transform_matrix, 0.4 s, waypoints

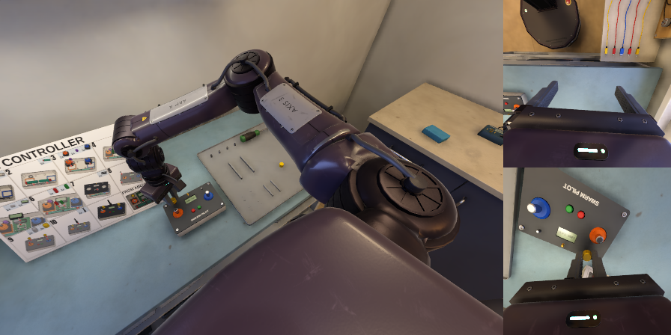R 524 -105 69, -1 1 -100, -33 94 1, 17. L 337 280 232, 0 0 -100, 24 97 0, 110. Base. Head -46 52. Camera 108 -53 653, 43 -45 -78, -72 -70 0
right matrix: -0.943 -0.334 -0.006 0.524 -0.334 0.943 0.006 -0.105 0.004 0.008 -1.000 0.069; gripper: 0.017
left matrix: -0.970 0.242 -0.003 0.337 0.242 0.970 0.001 0.280 0.003 0.000 -1.000 0.232; gripper: 0.110
base: 0.000 0.000 0.000
head: -0.800 0.900

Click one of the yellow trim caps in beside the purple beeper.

right matrix: -0.945 -0.328 -0.003 0.523 -0.328 0.945 0.000 -0.104 0.003 0.001 -1.000 0.058; gripper: 0.000
left matrix: -0.970 0.242 -0.003 0.338 0.242 0.970 0.000 0.280 0.003 -0.001 -1.000 0.232
